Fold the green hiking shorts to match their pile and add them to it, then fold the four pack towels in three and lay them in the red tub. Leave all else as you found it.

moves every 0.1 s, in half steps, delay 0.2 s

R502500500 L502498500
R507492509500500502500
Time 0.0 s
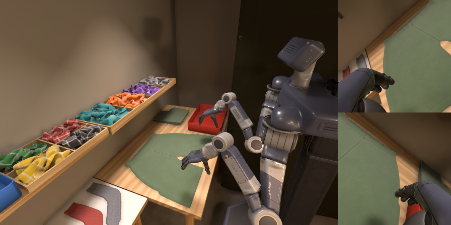C527 R557656498500600500412500548096t515488623i521606624m504606625r487607622l472604602e610656440 L524660404500600500588500453096t515512623i521394624m504394625r487393622l472396602e575660341

R516480520502500504500
R527468535503500506500
R536458547505500509500
R541452556505500511500
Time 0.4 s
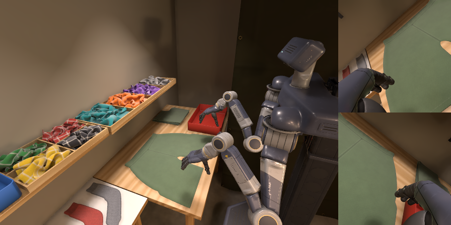C527 R560652502497600502412497548096t515488623i521606624m504606625r487607622l472604602e606655442 L524660404500600500588500453096t515512623i521394624m504394625r487393622l472396602e575660340

R544452564505500511500e438464545
R548454569505500511500e428446544
R550456571507500511500e422422539
R552462573507500511500e424406543
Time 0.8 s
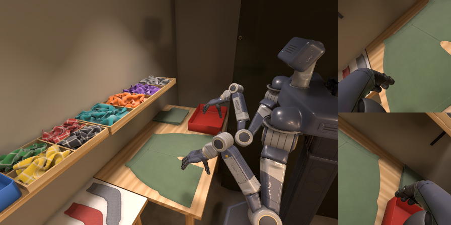C527 R569641516489599506413488547096t515488623i521606624m504606625r487607622l472604602e592647451 L524660404500600500588500453096t515512623i521394624m504394625r487393622l472396602e575660340

R551468575505500511500e430398560
R553474577505500509500e441394575
R553476579507500509500e454392582
R551476579507500509500e472394592
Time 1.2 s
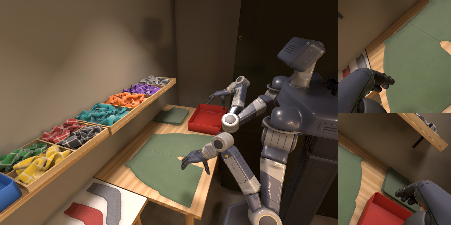C527 R579634533481598510414479547096t515488623i521606624m504606625r487607622l472604602e577624464 L524660404500600500588500453096t515512623i521394624m504394625r487393622l472396602e575660340

R551476579505500509500e487392597
R553480579505500509500e503398599
R553484579507500509500e519400596
R551488575505500509500e530408589
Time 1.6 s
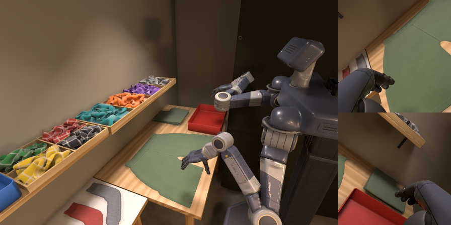C527 R590629551474596513416471545096t515488623i521606624m504606625r487607622l472604602e573600486 L524660404500600500588500453096t515512623i521394624m504394625r487393622l472396602e575659341

R502498498496494504500
R502498500496496504500
hold
hold
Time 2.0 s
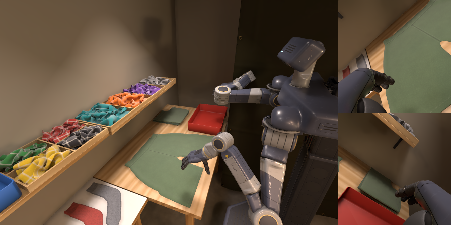C527 R590629552473595513416470545096t515488623i521606624m504606625r487607622l472604602e574599487 L524660404500600500588500453096t515512623i521394624m504394625r487393622l472396602e575659341

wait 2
R504500502
R506498505498502500500
R507494507498506498500
R511490511500508498500e501512506
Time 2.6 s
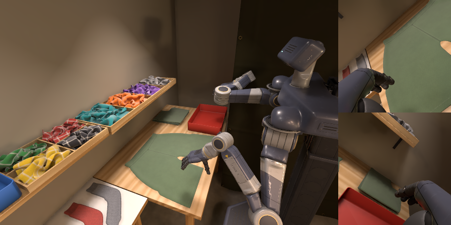C527 R590629552473595514416470545096t515488623i521606624m504606625r487607622l472604602e573599487 L524660404500600500588500453096t515512623i521394624m504394625r487393622l472396602e575659341

R515484515500508498500e501518512
R518480518500512498500e503520514
R522472522500516496500e503516512
R524466524500516496500e504518518
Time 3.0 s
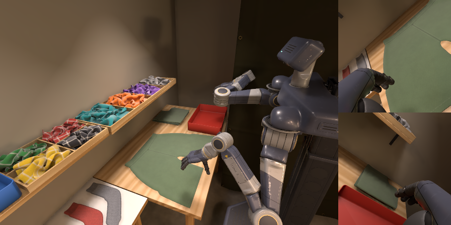C527 R591628554476596516419471551096t515488623i521606624m504606625r487607622l472605602e573603487 L523660404500600500588500453096t515512623i521394624m504394625r487393622l472396602e575660340

R528460527502518498500e506526525
R530456527500520500500e507524531
R530450527502522500500e509520531
R528444525502522502500e511520535
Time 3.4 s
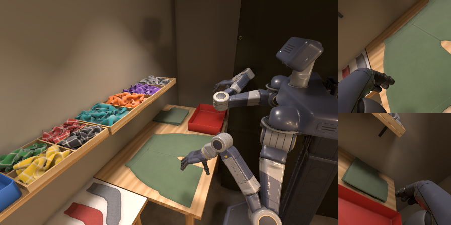C527 R592623558483596523426472561096t515488623i521606624m504606625r487607622l473605602e574612487 L523660404501600500588500453096t515512623i521394624m504394625r487393622l472396602e575660340

R524442520504520504500e513520537
R518440518505520507500e513520535
R509438511507520511500e515524533
R498438502511520513500e516530526
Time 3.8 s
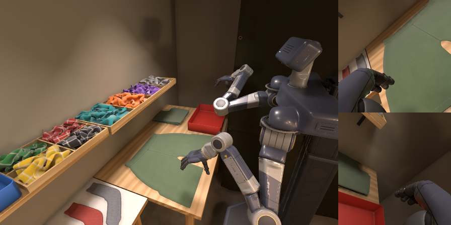C527 R594614562491594533438469572096t515488623i521606624m504606625r487607622l473605602e577621490 L523660405500600500588500453096t515512623i521394624m504394625r487393622l472396602e576659341

R484442495513516511500e518536522
R465446489517510510500e522542520
R445456485522500504500e528550519
R430470480525486492500e534552521
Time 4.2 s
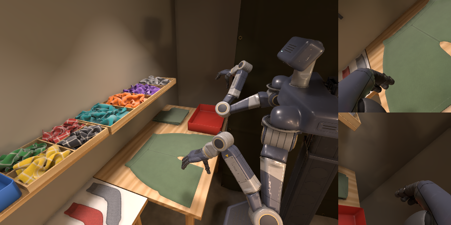C527 R592601563491590544452458577096t515488623i521606624m504606625r487607622l472604602e582630495 L524659404500600500588500453096t515512623i521394624m504394625r487393622l472396602e575659341

R420482473526468478500e539548532
R417498464528450462500e544540544
R421510459531442451500e547530553
R430512453528444452500e545518556
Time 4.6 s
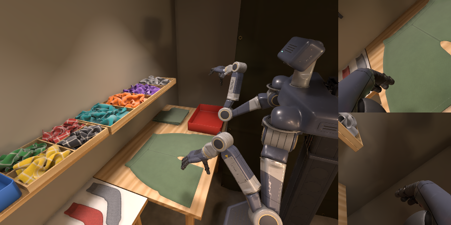C527 R575595558492580559435451558096t515488623i521606624m504606625r487607622l472604602e590640502 L523660404500600500588500453096t515512623i521394624m504394625r487393622l472396602e575659341

R442506449523456464500e539504554
R455496448516474483500e532494549
R461488446510490499500e524486544
R463486444505498511500e520482540
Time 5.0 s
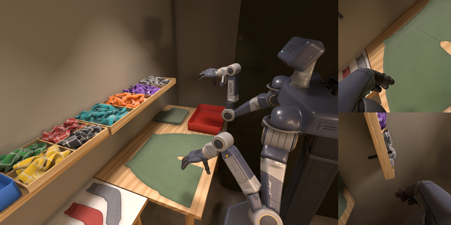C527 R560596548493569572408468522096t515488623i521606624m504606625r487607622l472604602e598641514 L524660404500600500588500453096t515512623i521394624m504394625r487393622l472396602e575659341

R465490445502502518500e519482536
R469496447502504520500e519480534
R470506449502504518500e519478534
R472516453500504518500e521478532
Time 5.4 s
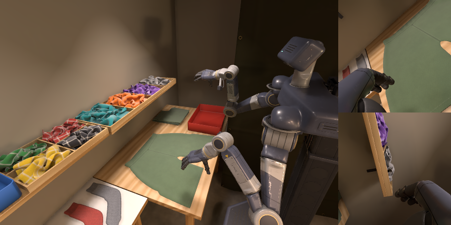C527 R551594536487565575411460520096t515488623i521606624m504606625r487607622l472604602e603637522 L524660404500600500588500453096t515512623i521394624m504394625r487393622l472396602e575659341

R476526458499502516500e521478532
R480534460499502514500e521478530
R481542464497502514500e522478528
R487546471497500514500e524478526
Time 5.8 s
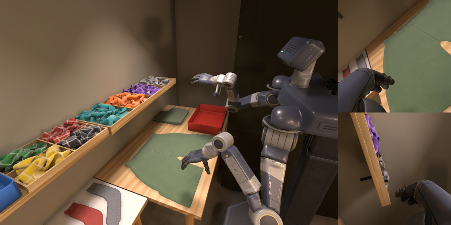C527 R545599526481562576417449521096t515488623i521606624m504606625r487607622l472604602e607632529 L524660404500600500588500453096t515512623i521394624m504394625r487393622l472396602e575659341

R492550479497500512500e526480526
R493552485495500512500e526480524
R497554490493498513500e530482525
R503556492493496513500e536486525
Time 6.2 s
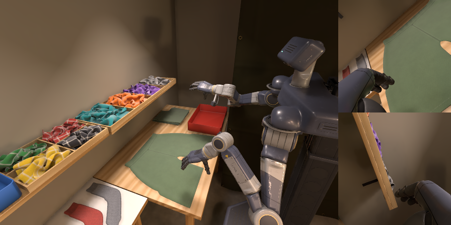C527 R541610520476561575423441523096t515488623i521606624m504606625r487607622l472604602e613627535 L524660404500600500588500453096t515512623i521394624m504394625r487393622l472396602e575659341

R504498502500500500500
hold
R502500500
hold
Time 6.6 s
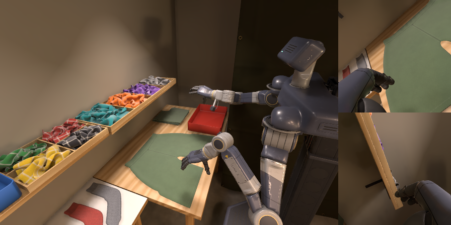C527 R541614519473562574424439523096t515488623i521606624m504606625r487607622l472604602e614627536 L524660404500600500588500453096t515512623i521394624m504394625r487393622l472396602e575659341

hold
L502498502502504500500
L502496502504508500500
L500496500508512503500
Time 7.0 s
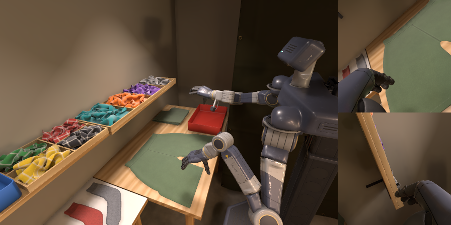C527 R541614519473562574424439524096t515488623i521606624m504606625r487607622l472604602e614627536 L524660405500600501587500451096t515512623i521394624m504394625r487393622l472396602e576660341

L500496502510516503500
L500494502510518503500
L498494502510518503500
L498494502512518503500
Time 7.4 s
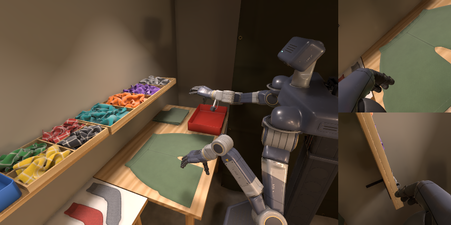C527 R541614519473562574424439524096t515488623i521606624m504606625r487607622l472604602e614627536 L523659405499600507581505442096t515512623i521394624m504394625r487393622l472396602e580661341

L500494502512520501500
L498494502512520501500
L498494502510518503500
L500494502510518503500
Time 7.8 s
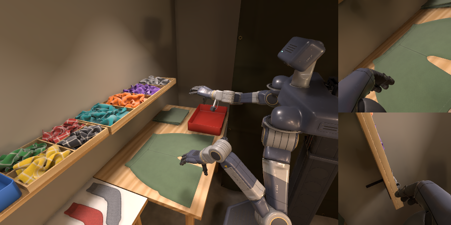C527 R541614519473562574424439524096t515488623i521606624m504606625r487607622l472604602e614627536 L522658406499599516572512431096t515512623i521394624m504394625r487393622l472396602e583662341

L498494502512520503500
L498494502512520503500
L498496502512518501500
L498496502512518501500
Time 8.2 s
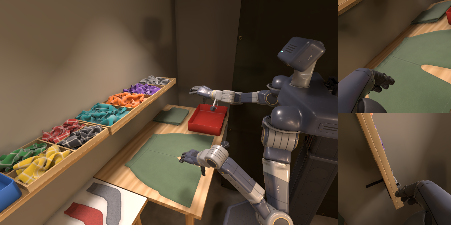C527 R541614519473562574424439524096t515488623i521606624m504606625r487607622l472604602e614627536 L521657406500597524560519422096t515512623i521394624m504394625r487393622l472396602e584662341

L500494502510520503500
L500494502510520503500e493494491
L498494502512518503500
L498496502512518503500
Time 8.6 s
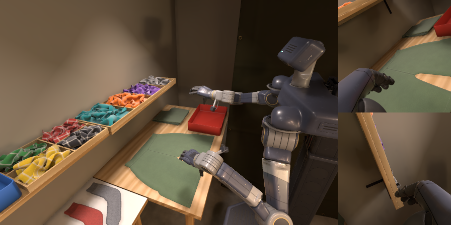C527 R541614519473562574424439524096t515488623i521606624m504606625r487607622l472604602e614627536 L521655407503595532548527416096t515512623i521394624m504394625r487393622l472396602e583662340

L498496502510520501500
L498494502510520501500
L498494502512518503500
L498496504512518503500
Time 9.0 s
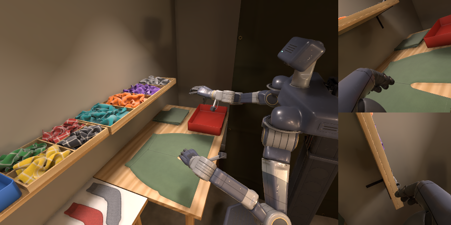C527 R541614519473562574424439524096t515488623i521606624m504606625r487607622l472604602e614627536 L520654408507592540534535413096t515512623i521394624m504394625r487393622l472396602e580661340

L498496502512520503500
L498494502510520503500
L498494502510518501500
L498496504512520501500
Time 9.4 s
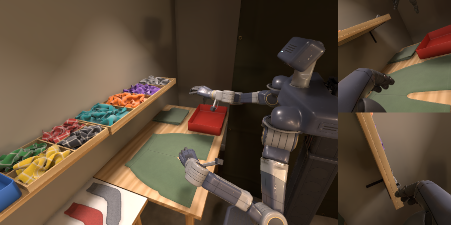C527 R541614519473562574424439524096t515488623i521606624m504606625r487607622l472604602e614627536 L519653408511588546520543412096t515512623i521394624m504394625r487393622l472396602e577660340

L498496504512520503500
L498494502510518503500
L496494502510518503500
L498496504512520503500e474486498
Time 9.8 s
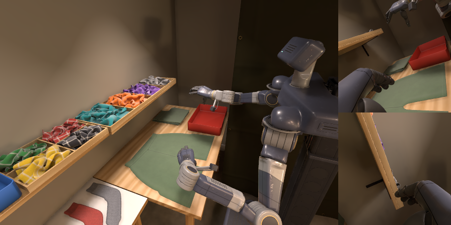C527 R541614519473562574424439524096t515488623i521606624m504606625r487607622l472604602e614627536 L518652409517584551507551414096t515512623i521394624m504394625r487393622l472396602e572658341

L498496504512520503500
L498496504510518501500
L498494504510518501500
L498494504512520503500
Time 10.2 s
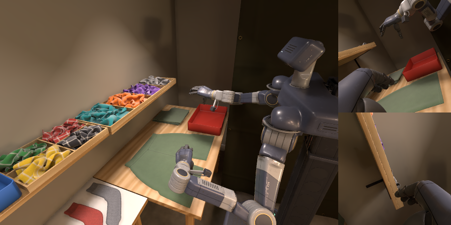C527 R541614519473562574424439524096t515488623i521606624m504606625r487607622l472604602e614627536 L517651410524580555493558419096t515512623i521394624m504394625r487393622l472396602e567656341

L498494504512520503500
L498496504510520503500
L498496504510518503500
L498494504510518503500
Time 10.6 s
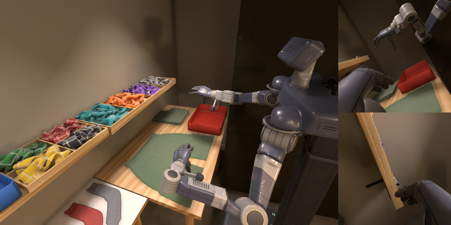C527 R541614519473562574424439524096t515488623i521606624m504606625r487607622l472604602e614627536 L516650411531575558480565427096t515512623i521394624m504394625r487393622l472396602e561653343

L498494504512520503500
L498494504512520501500
L498496504510518501500
L498496504510518503500e470474503
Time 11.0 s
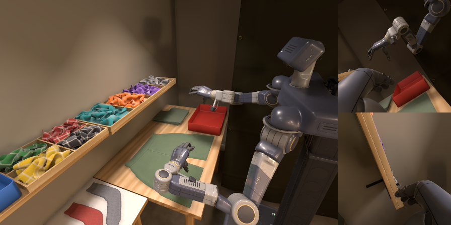C527 R541614519473562574424439524096t515488623i521606624m504606625r487607622l472604602e614627536 L515649411539571559469571437096t515512623i521394624m504394625r487393622l472396602e554651346

L498494502510518503500e470468497
L500496502506514503500
L500498502504508500500
L502498502502504500500
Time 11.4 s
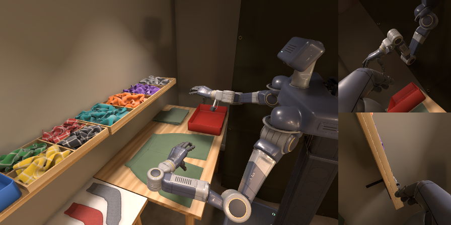C527 R541614519473562574424439524096t515488623i521606624m504606625r487607622l472604602e614627536 L515649412545567558460574446096t515512623i521394624m504394625r487393622l472396602e549646347

hold
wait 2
L502498500
B501500503
B504499512
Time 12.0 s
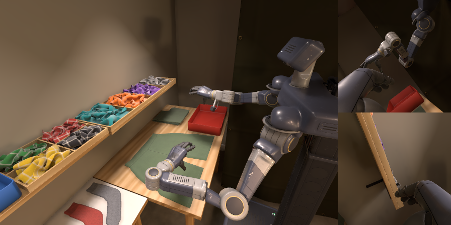C527 R541614519473562574424439524096t515488623i521606624m504606625r487607622l472604602e614627536 L514648412546567558459574447096t515512623i521394624m504394625r487393622l472396602e548646348

B509498526
B514497539
B519496549
B522496558
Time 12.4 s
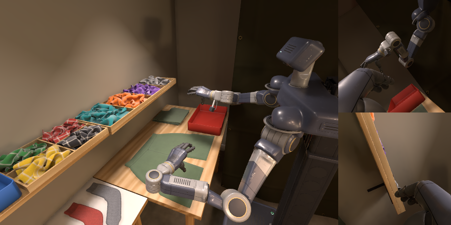C527 R534614515469562572423439519096t515488623i521606624m504606625r487607622l472604602e602627536 L513648407543567561462574445096t515512623i521394624m504394625r487393622l472396602e550645344

B524496566
B526496571
B527496573
B526496572
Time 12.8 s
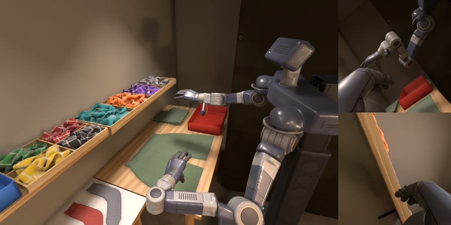C527 R508614500456562565421439505096t515488623i521606624m504606625r487607622l472604602e571627533 L509648389531567568473574439096t515512623i521394624m504394625r487393622l472396602e558645334

B525495569
B523495564
B521496557
B517497547
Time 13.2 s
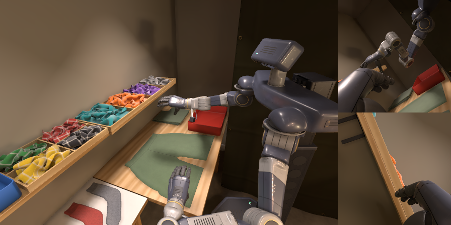C527 R484614475443562554422439487096t515488623i521606624m504606625r487607622l472604602e539627522 L509648368515567573487574434096t515512623i521394624m504394625r487393622l472396602e569646325

B513498535
B508499523
hold
hold
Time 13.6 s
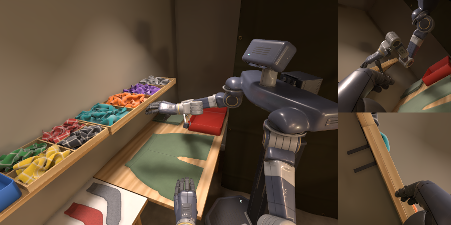C527 R473614458436562546424439477096t515488623i521606624m504606625r488607622l472604602e523627513 L511649355505567574496574433096t515512623i521394624m504394625r487393622l472396602e576646321

hold
hold
hold
hold
